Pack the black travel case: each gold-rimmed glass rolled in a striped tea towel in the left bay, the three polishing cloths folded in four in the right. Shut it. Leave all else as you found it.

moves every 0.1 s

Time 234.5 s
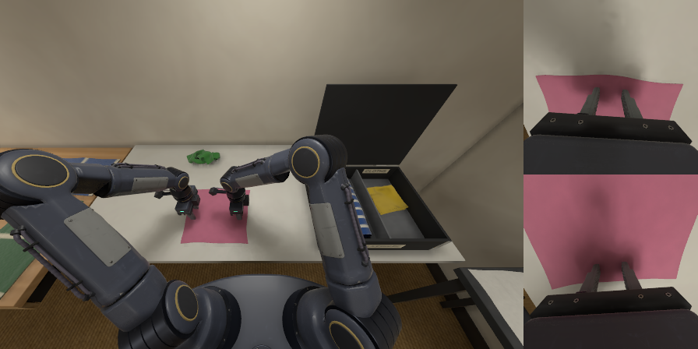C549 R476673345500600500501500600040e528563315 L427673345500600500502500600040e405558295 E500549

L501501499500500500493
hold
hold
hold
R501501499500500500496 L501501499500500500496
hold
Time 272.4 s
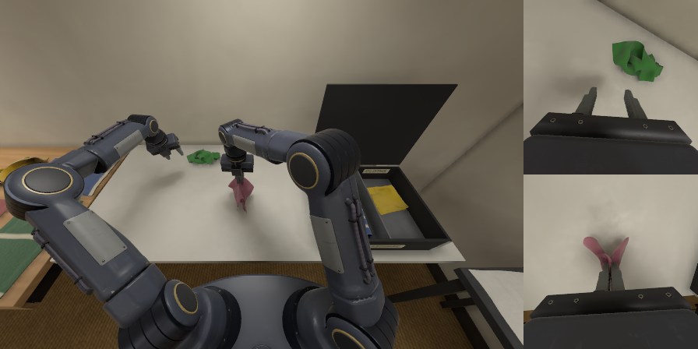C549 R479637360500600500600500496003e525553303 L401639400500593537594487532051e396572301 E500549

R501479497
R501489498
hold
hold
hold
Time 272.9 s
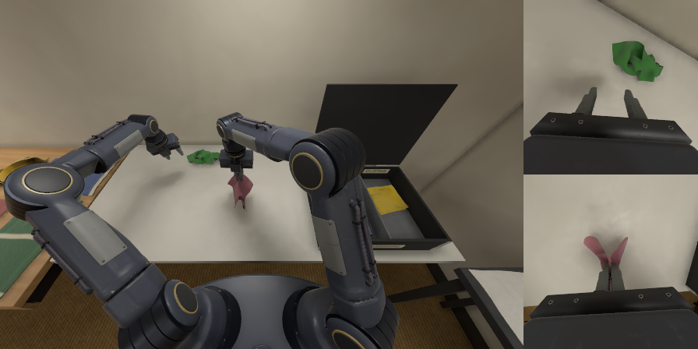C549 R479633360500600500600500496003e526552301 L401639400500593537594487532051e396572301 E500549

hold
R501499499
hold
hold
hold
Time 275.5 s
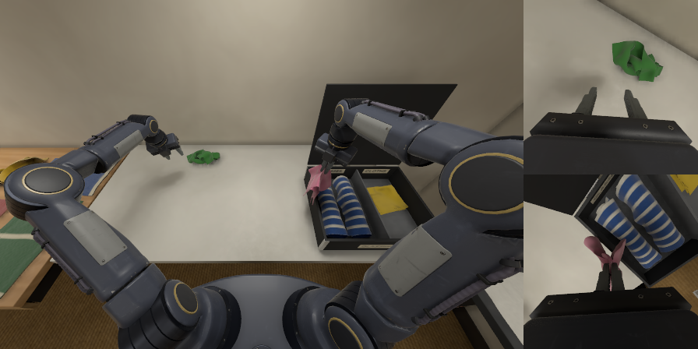C549 R558618356498600507573506432003e565538277 L401639401500593538594487532051e395572301 E500549

R551499499502517502500
R551498499502517502500
R551498499503517501500
R550499500503517501500
R551499499502517501500
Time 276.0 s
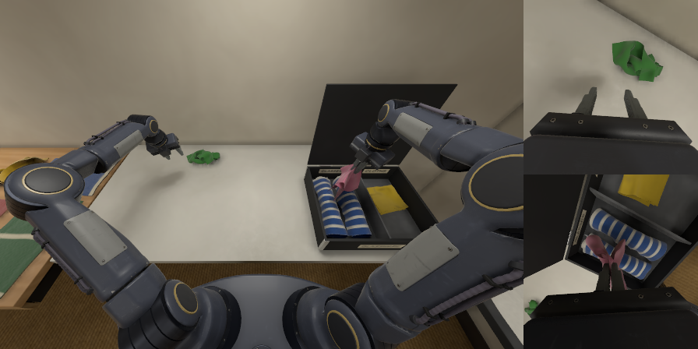C549 R585618356497599512548512413003e571538275 L401639401500593538594487532051e395572301 E500549

R550499499502516501500
R550499499502516501500
R551499499502517501500
R550499500503517501500
R549500500503516501500
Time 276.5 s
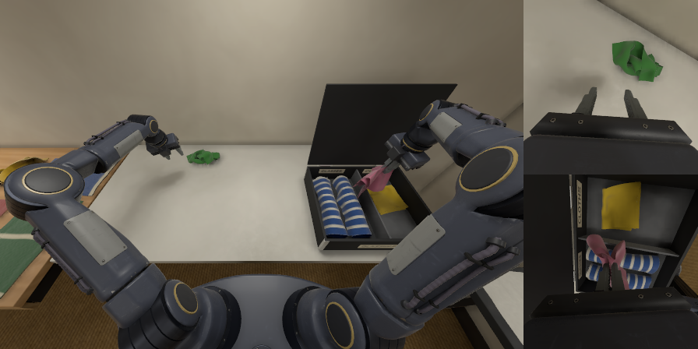C549 R612617356499599516519516403003e575541280 L401639401500593538594487532051e395572301 E500549

R547503501505513501500
R544506502506510501500
R539509503508508501500
R536512504509506501500
R535514505510504501500
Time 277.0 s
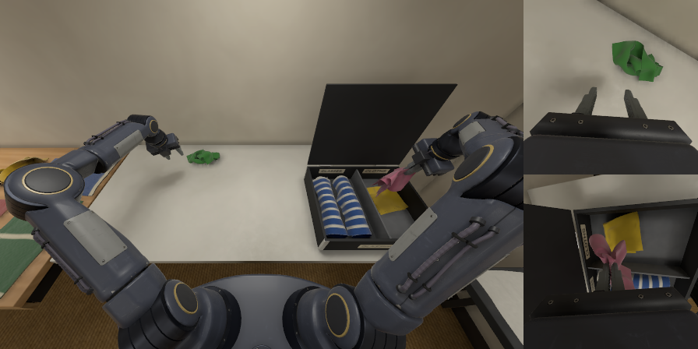C549 R634622358500596528503528404003e581546286 L401639401500593538594487532051e395572301 E500549

R531515505510503501500
R524517504510503501500
R516520503509502500500
R508522503508501500500
R502521502507501500500
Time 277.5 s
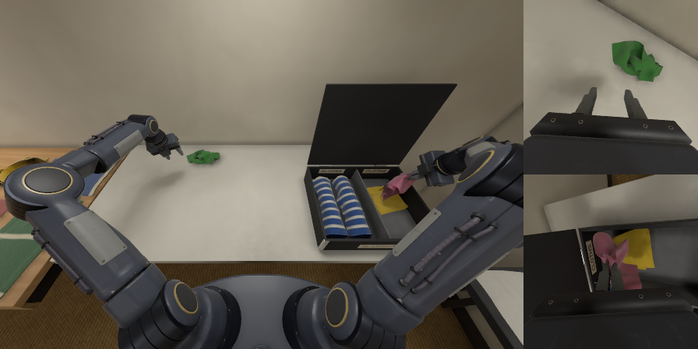C549 R643633361500590543500543410003e588550288 L401639401500593538594487532051e395572301 E500549

R499516501505500500500
R499511500504500500500
hold
R500501499
hold
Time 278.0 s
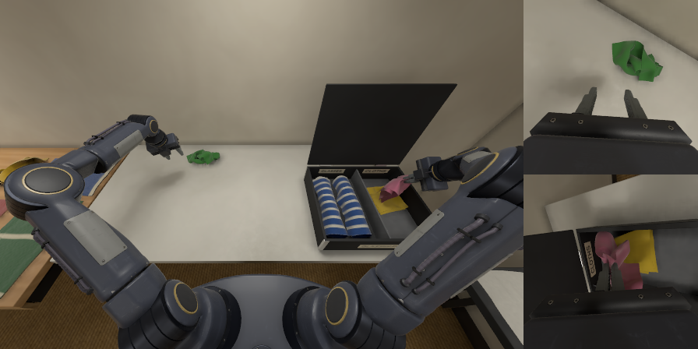C549 R643637361500588547500547412003e590551287 L401639401500593538594487532051e395572301 E500549

hold
hold
hold
R499499499
hold
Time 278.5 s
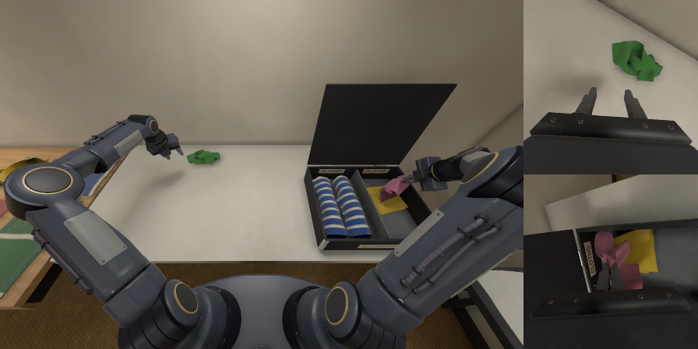C549 R643637361500588547500547412003e590551287 L401639401500593537594487532051e395572301 E500549

hold
hold
hold
hold
hold
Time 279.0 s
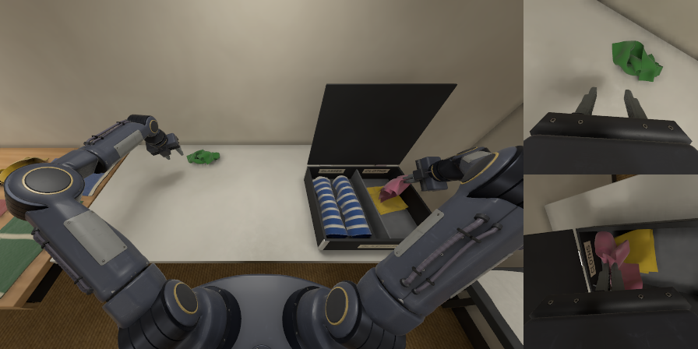C549 R643637361500588547500547412003e590551287 L401639401500593538594487532051e395572301 E500549

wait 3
R499502496500500500500
R499505491499500500500
R500509485497500500500
R501512481496500500500
R500514478496500500500
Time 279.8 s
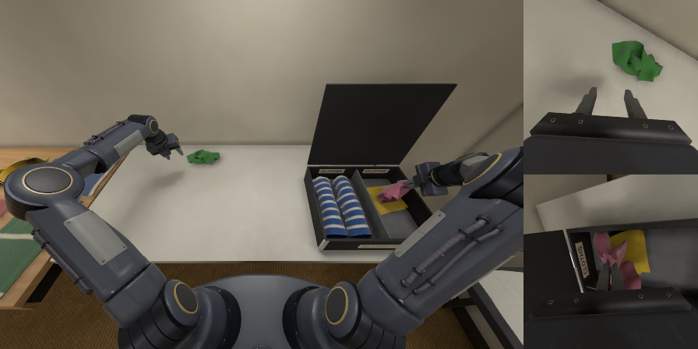C549 R643641356500590543500543410003e590551287 L401639401500593537594487532051e395572301 E500549

R500515476496500500500
R500516475495500500500
R500517475494500500500
R500516476495500500500
R500517476495500500500
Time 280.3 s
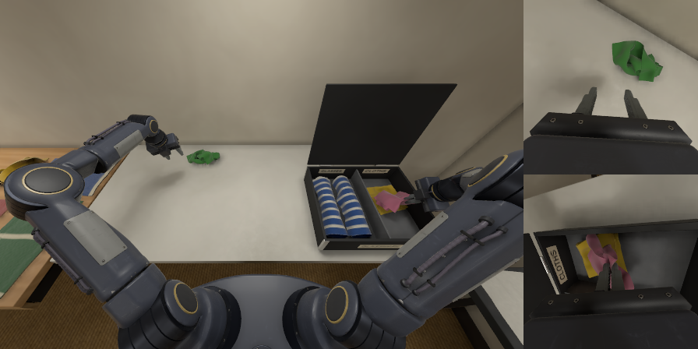C549 R643649345500593536500536407003e591550285 L401639401500593538594487532051e395572301 E500549

R500516476494500500500
R500516477493501500500
R500516477493501500500
R500516478494500500500
R500516478494500500500
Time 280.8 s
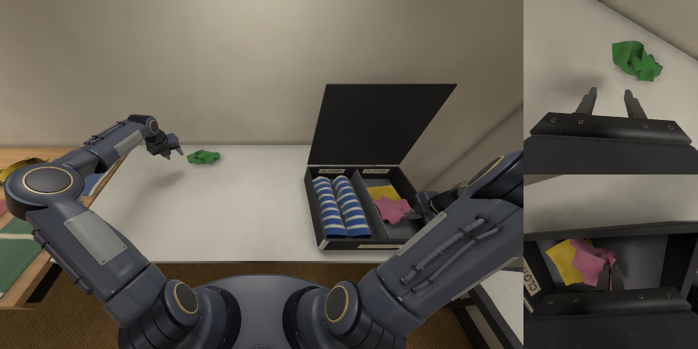C549 R643659332500597525500525403003e592552286 L401639401500593537594487532051e395572301 E500549

R500514479494500500500
R500513481493500500500
R500511483493500500500
R500508487495500500500
R500506490496500500500
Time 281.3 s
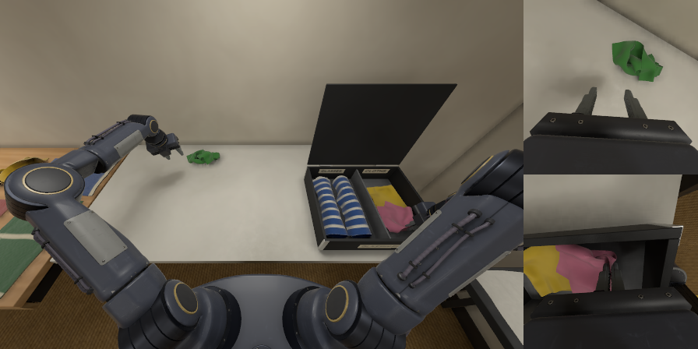C549 R643666323500599514500514401003e593553289 L401639401500593537594487532051e395572301 E500549

R500503493
hold
hold
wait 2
R499496502e497499504
R499492505e495498504
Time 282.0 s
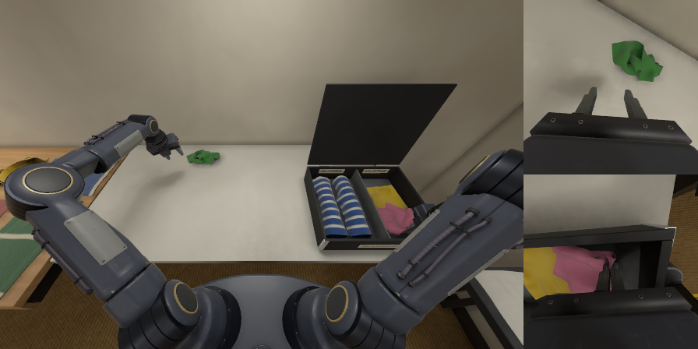C549 R643666321500599512500512401003e592554290 L401639401500593538594487532051e395572301 E500549

R500485508499500500500
R500480511498500500500
R500476514498500500500
R500475514498500500500
R500471513498500500500
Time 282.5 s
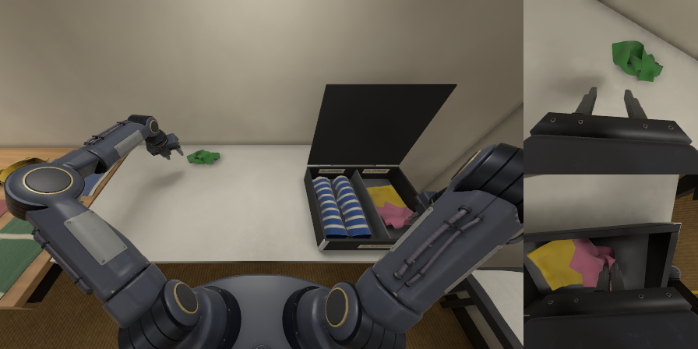C549 R643657327500600510500510400003e588552290 L401640401500593537594487532051e395572301 E500549

R500468512497500500500
R500464512496500500500
R500462512496500500500
R499462510496500500500
R497462509497498500500
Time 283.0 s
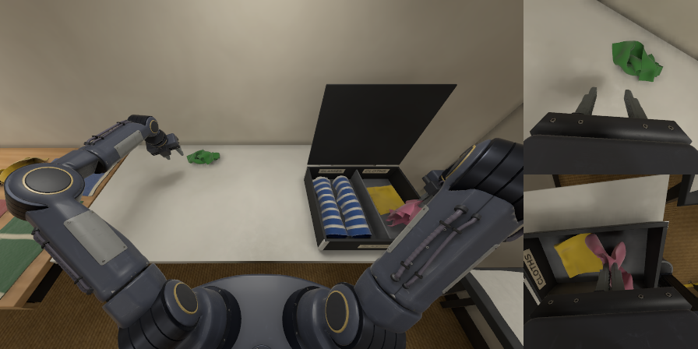C549 R643637335500600503500503400003e584549290 L401640401500593538594487532051e395572301 E500549

R492465507497495500500
R486470504498491500500
R480474502499486500500
R476476500500483500500
R473479499499482500500
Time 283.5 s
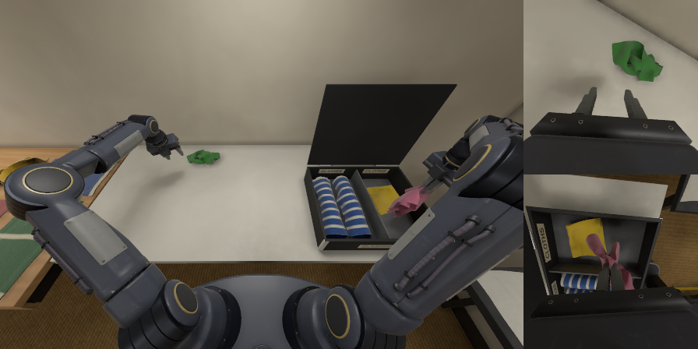C549 R635621337500600500520500402003e580544284 L401640401500593537594487532051e395572301 E500549

R473482499499482500500
R472488500500482501500
R470493500500482501500 L500499499
R469497500500482500500
R469498501500482500500
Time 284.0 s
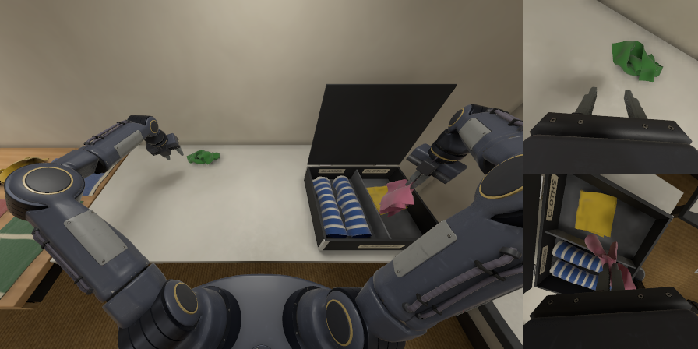C549 R619616338500600500550500414003e577540274 L401640401500593537594487532051e395572301 E500549

R468498501500482500500
R468498500500482500500
R469499500500481501500
R470499500500482501500
R469499501500482500500
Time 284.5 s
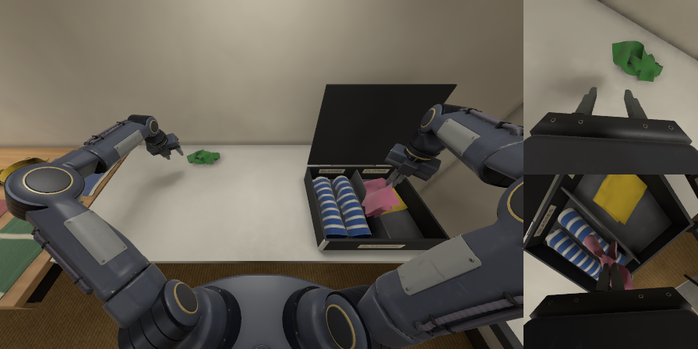C549 R605615339500600500574500433003e576538267 L401640401500593537594487532051e395572301 E500549

R468498501500482500500
R469498501500482501500
R470499500500482501500
R470499500500482500500
R469499500500482500500
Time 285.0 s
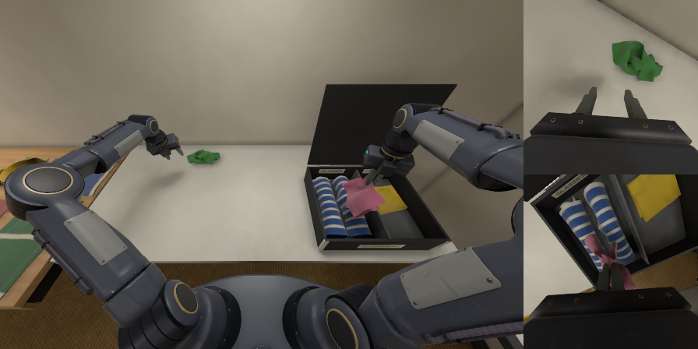C549 R588615340500600500592500461003e575537264 L401640401500593537594487532051e395572301 E500549

R469498500500482500500
R469498501500482500500
R470499501500482500500
R470499500500482501500
R470499500500482501500
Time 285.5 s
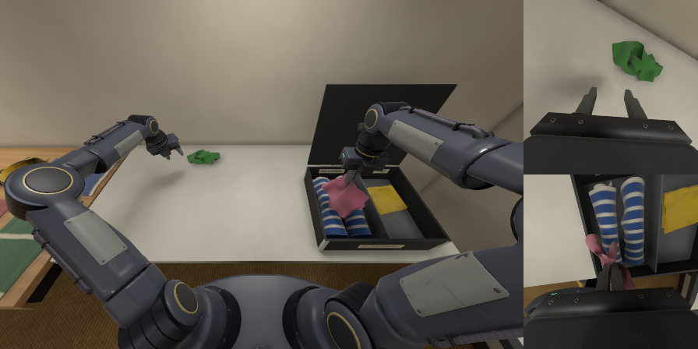C549 R570615341500600500600500497003e574537264 L401640401500593537594487532051e395572301 E500549

R469499500500482500500
R469499501500482500500
R469498501500481500500
R469498500500482501500
R470499500500482501500
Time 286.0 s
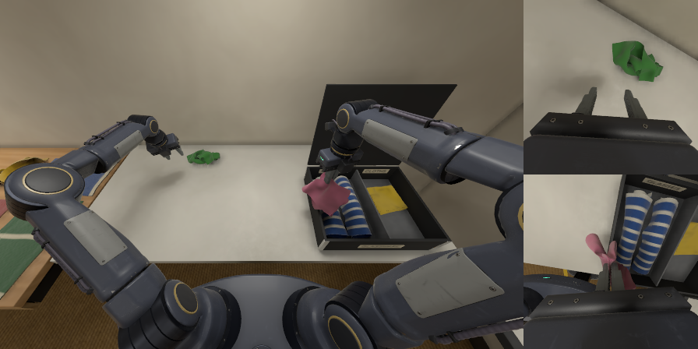C549 R554614342500600500596500527003e572537268 L401640401500593537594487532051e395572301 E500549

R470499500500482500500
R469499501500482500500
R470499501501482501500
R471498501501482502500e489499507
R474498501502483504500
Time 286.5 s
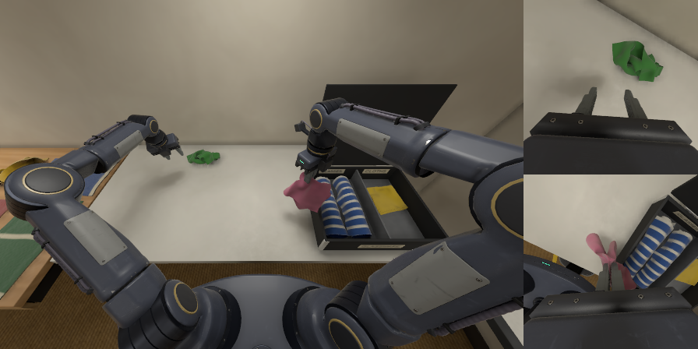C549 R537614342499600500580501560003e567537272 L401640401500593537594487532051e395572301 E500549

R476499502503484506500
R479501502504485508500
R481500503505485509500
R481499503505485510500
R481499502505486510500
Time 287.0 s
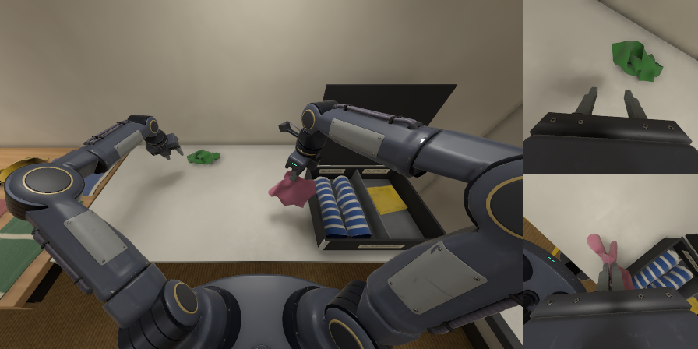C549 R526614344487599505562504578003e567537273 L401640401500593538594487532051e395572301 E500549

R481500502505486510500
R482500502504486510500
R482500502504485510500
R482499502505485510500
R482499501505486510500
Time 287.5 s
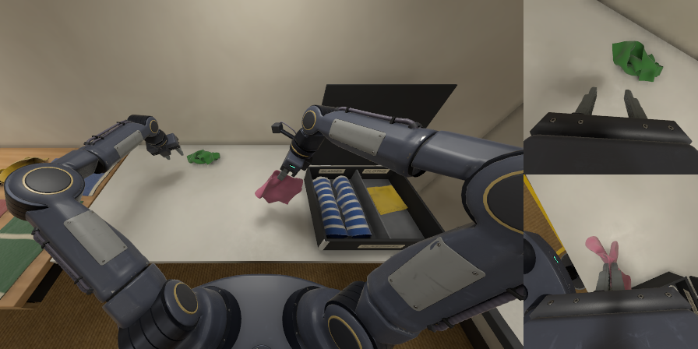C549 R514614346466594507535506593003e568537274 L401640401500593537594487532051e395572301 E500549

R481499501505485511500
R481499501505485511500
R481499501505486510500
R482499501504487511500
R483498501504488512500
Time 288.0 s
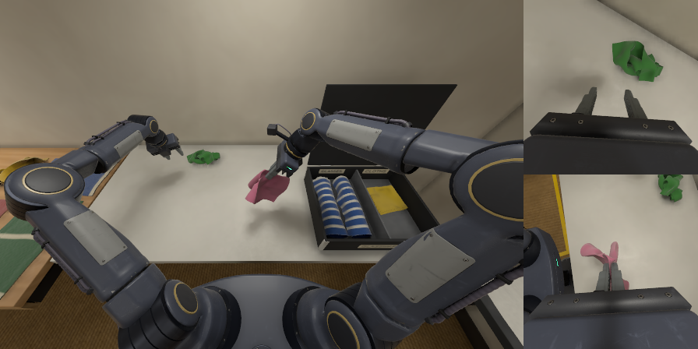C549 R504614347447585503509503600003e569539279 L401640401500593538594487532051e395572301 E500549

R483499500503491514500
R483500499502495515500
R484500498501498517500
R484500499500499518500
R485499499500500518500
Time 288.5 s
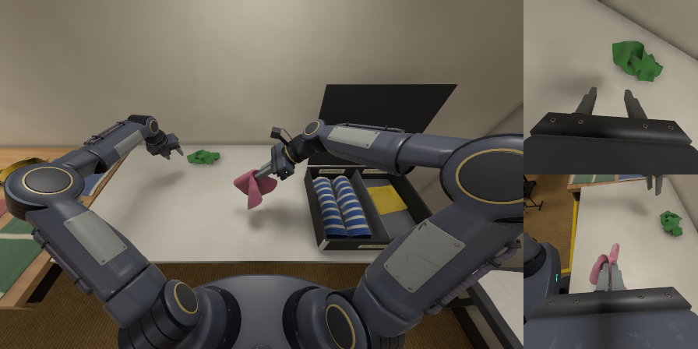C549 R495614348425566500500500600003e572542285 L401640401500593538594487532051e395572301 E500549

R485499499500500518500
R485499499500500519500
R486499499500500519500
R487499499500500517500
R488499498500500516500
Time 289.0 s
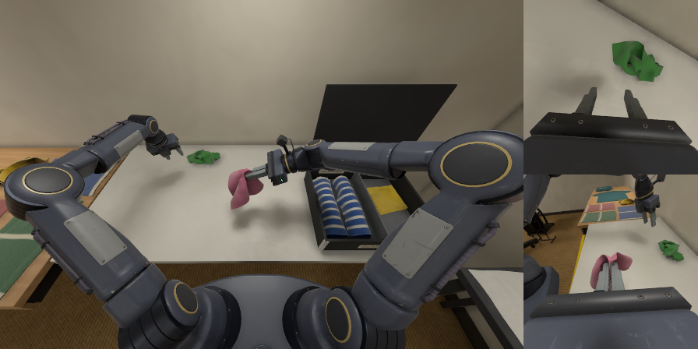C549 R487614348408539500500500600003e577548293 L401640400500593538594487532051e395572301 E500549

R491499498500500513500e504511515
R495499499500500509500
R498498499
hold
hold
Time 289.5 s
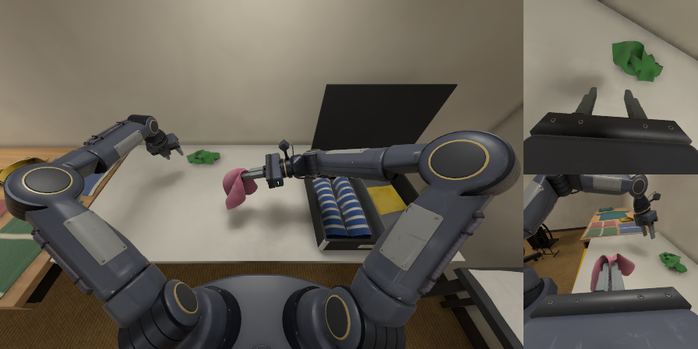C549 R484613348403526500500500600003e579551298 L401640400500593538594487532051e395572301 E500549

R500500499
hold
hold
hold
hold
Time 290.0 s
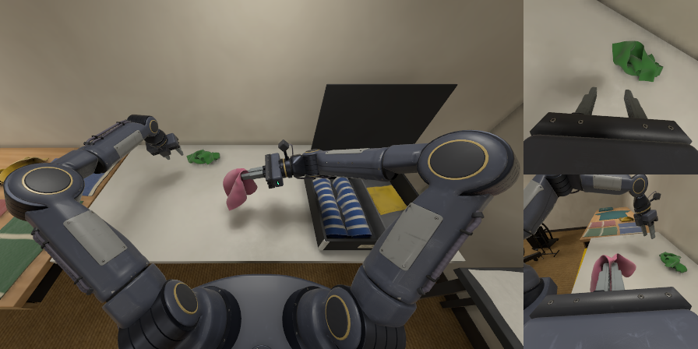C549 R483614348403526500500500600003e579551298 L401640400500593538594487532051e395572301 E500549

hold
hold
hold
hold
hold
L505494495499498499500
